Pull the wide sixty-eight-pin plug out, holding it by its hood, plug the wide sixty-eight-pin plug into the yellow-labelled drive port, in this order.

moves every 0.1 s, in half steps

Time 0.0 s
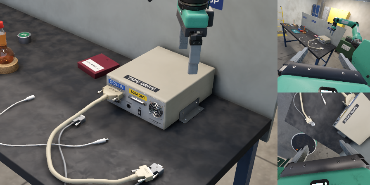C533 R534621468500600500492500600110e625561488 L492601308507516598599487495110e547661233

R502498498 L502498498
R494500502502508500500
R484504508504520498497
R468508515506534496500
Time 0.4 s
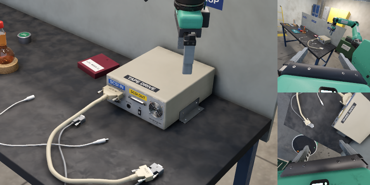C533 R531622469501600502502498600107e622559488 L492601308507516598599487496110e546661233

R455512523508548496497
R445514529510558496500e426464480
R441516531512564496500e417460474
R439518533514566498500e413464470
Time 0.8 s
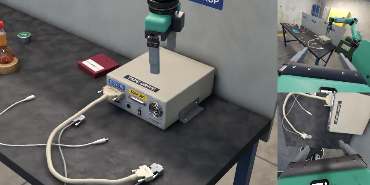C533 R519625475507599508543490590104e608553484 L492601308507516598599487496110e546661233

R439520533516566500495e411470468
R439518535516566500500e409474464
R439520535518566502500e407480462
R439522535518566502500e407494466
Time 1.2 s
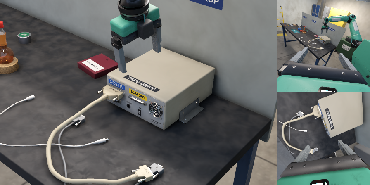C533 R505630483513598515580481557099e589547477 L492601308506516598599487496110e547661233

R441524535520564504495e412514480
R443526537522564506500e416524484
R445528539522564506500e420534490
R447530539522564508500e420538488
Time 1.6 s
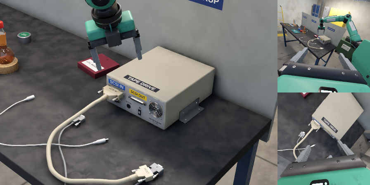C533 R492637491519596522597478511094e572551473 L492601308506516598599487496110e547661233

R449536539524564509495e424544488
R455540539526564511500e424542480
R459544539526562511500e430548484
R471546535526558513500e442548491
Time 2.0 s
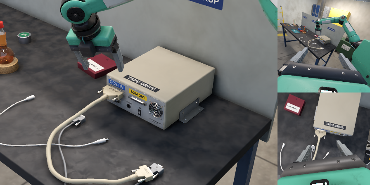C533 R482646499525593528592487463089e557560470 L492601308506516598599487496110e546661233

R485548534524552513497
R497542526520542510500
R504530516516532508500
R506516508510520506500
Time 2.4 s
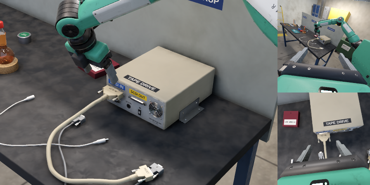C533 R481655504528590533577499437086e550566469 L492601308507516598599487496110e547661233

hold
R504498500
hold
R502498498
hold
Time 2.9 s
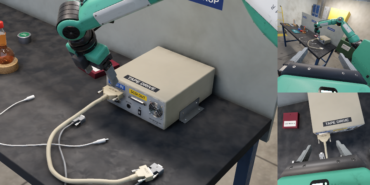C533 R481656504528590533577500436086e549567469 L492601308507516598599487496110e547661233

R502496496
R504494496
R504494496
hold
hold
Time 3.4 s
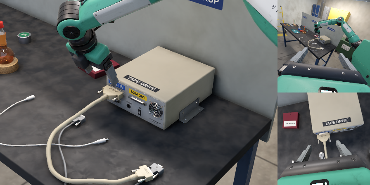C533 R481655504528590533577500436086e550566469 L492601308507516598599487496110e547661233

R510518506
R518542516
R523560523
R525564525
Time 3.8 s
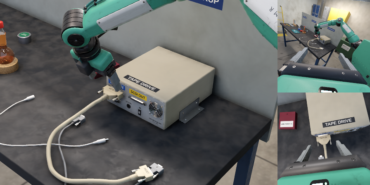C533 R484663507528590533577500436086e550570471 L492601308507516598599487496110e547661233

R523560523
R520548516502500500492
R514532510
R510518506
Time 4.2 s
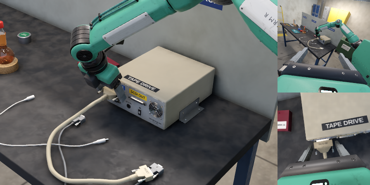C533 R487674511528590534576500436078e549575474 L492601308507516598599487496110e547661233

R506506502
hold
hold
R502496498500500500460
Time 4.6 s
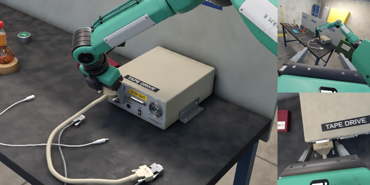C533 R488676512528590534576500436078e549576474 L492601308507516598599487496110e547661233

R502496498500500500460
R502498498500500500460
R502498498500500500490
R502498498500500500490
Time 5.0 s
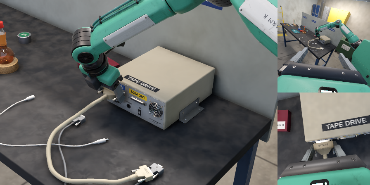C533 R488676512528590534576500436063e549576474 L492601308507516598599487496110e547661233

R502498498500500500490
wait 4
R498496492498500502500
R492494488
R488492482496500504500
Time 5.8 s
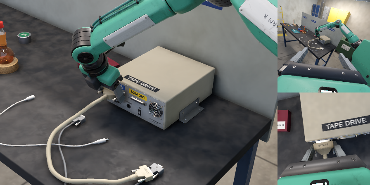C533 R488676512528590534576500436063e549576474 L492601308507516598599487495110e546661233

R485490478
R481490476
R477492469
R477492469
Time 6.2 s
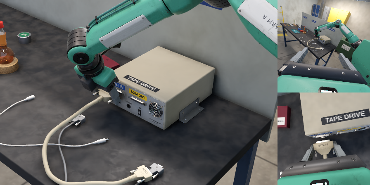C533 R485675508527591532577500436063e548576472 L492601308506516598599487496110e547661233

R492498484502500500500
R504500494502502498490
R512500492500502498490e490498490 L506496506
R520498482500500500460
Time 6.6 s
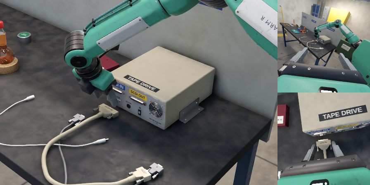C533 R485676505528590533576500435055e546576471 L492601308507516598599487495110e546661233

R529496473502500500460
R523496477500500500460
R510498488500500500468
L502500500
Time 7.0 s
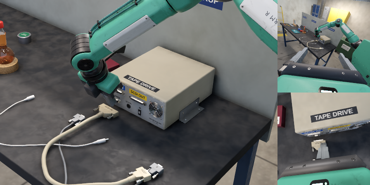C533 R488676502528590533576500435000e548572471 L492601308507516598599487496110e547661233

hold
hold
R502496498500500500540
R498496500500500502540
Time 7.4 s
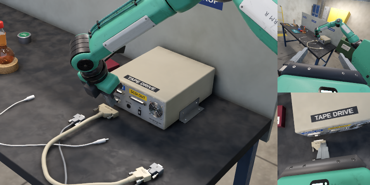C533 R488676502528590533576500435008e548572471 L492601308507516598599487496110e547661233

R492498502498500502540
R488500504498502502540
R486504506498502502540
R486508508498502504527
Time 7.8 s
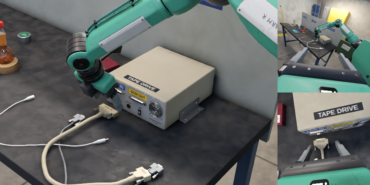C533 R485677503527591531576500434086e547574471 L492601308507516598599487496110e547661233

R488514510496502504500
R494518508496502504500
R500520508496502504500
R502520506
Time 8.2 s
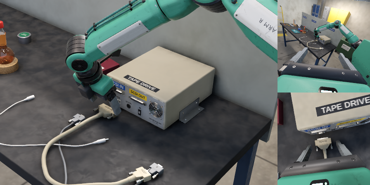C533 R483681505526592528574500433086e546579472 L492601308507516598599487496110e547661233

R504522504498502504500
R506520502496502504500
R508518504496500504500
R506512502498500504500
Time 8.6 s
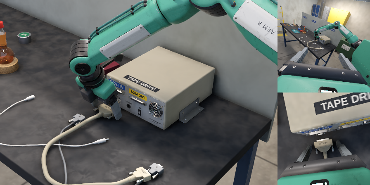C533 R484686507523594526574500433086e546582474 L492601308507516598599487496110e547661233

R504508500
R504504500
R504502500
hold
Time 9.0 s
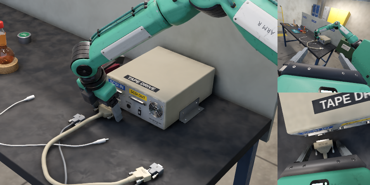C533 R484687507523594526574500432086e547582475 L492601308507516598599487496110e547661233

hold
R502498498500500500460
R502498498500500500460
R502496498500500500460
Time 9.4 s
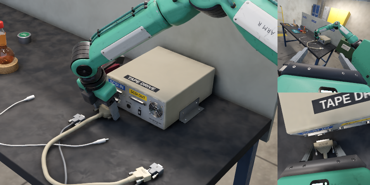C533 R484687507523594525574500432063e547583475 L492601308507516598599487496110e547661233

R502498498500500500460
R502498498500500500490
R502498498500500500490
R502498498500500500490
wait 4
R502488496
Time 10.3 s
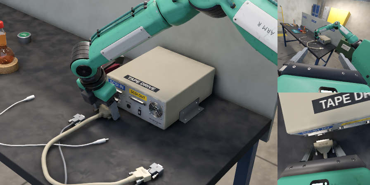C533 R484687507523594525574500432063e546583474 L492601308507516598599487496110e547661233

R504478492
R510468484502498498500
R519464476504498496500
R527464469506498496500
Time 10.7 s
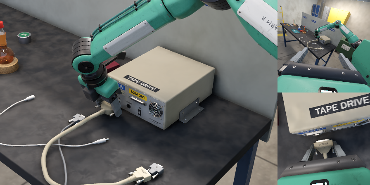C533 R487682503525593527574500433063e548578474 L492601308507516598599487496110e547661233

R531466465506498496500
R537470465504498496500
R539474467504498496500e510464488
R539478471502498496500
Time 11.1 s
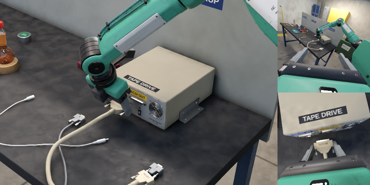C533 R494676497526591531575501434063e552569473 L492601308507516598599487496110e547661233

R537482477502498496500
R532488489502498496500
R524490497
R516494502
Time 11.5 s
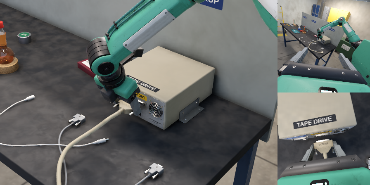C533 R499674495528590533576500435063e556565473 L492601308507516598599487496110e547661233

R510496504
R508496504
R506496504
hold
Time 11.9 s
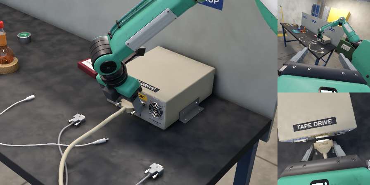C533 R501674496528590533576500435063e557565474 L492601308507516598599487496110e547661233

hold
hold
R506496500
R508496504
